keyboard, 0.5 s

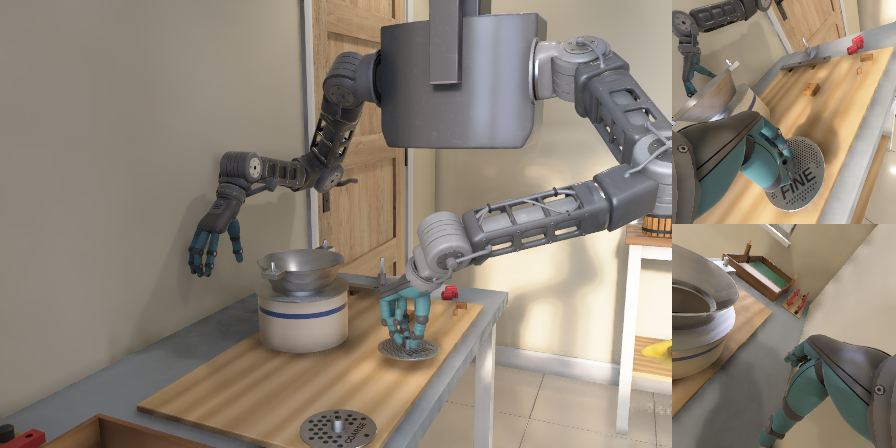R -248 318 1203, 0 100 0, -45 0 -89, 96, tips 15 -12 123, 21 106 124, 4 106 125, -13 107 122. L 116 399 965, 0 100 0, 55 0 -84, 12, tips 15 -33 123, 24 -60 125, 7 -59 124, -10 -40 61. Base. Camera 449, 0 19 98, 100 2 0

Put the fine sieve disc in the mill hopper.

L> a28 r105 w16 x12 thumb 0 -1 0 middle -1 -1 1 ring 0 -1 -4
